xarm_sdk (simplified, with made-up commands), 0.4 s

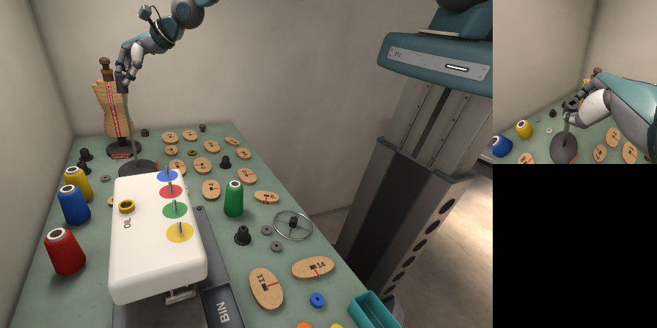R 743 -320 289, 49 23 -84, 45 -89 2, 12, tips 16 30 124, 15 68 125, 6 45 64. Base. Camera 721 400 478, -37 -76 -54, -92 39 7
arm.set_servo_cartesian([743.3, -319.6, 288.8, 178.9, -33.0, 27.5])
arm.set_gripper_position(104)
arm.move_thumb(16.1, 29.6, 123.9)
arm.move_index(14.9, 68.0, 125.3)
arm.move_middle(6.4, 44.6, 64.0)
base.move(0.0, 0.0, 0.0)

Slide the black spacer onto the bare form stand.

arm.set_servo_cartesian([745.1, -317.9, 253.2, 178.9, -33.0, 27.4])
arm.set_gripper_position(0)
arm.move_thumb(15.4, 34.7, 123.2)
arm.move_index(16.5, 60.6, 123.4)
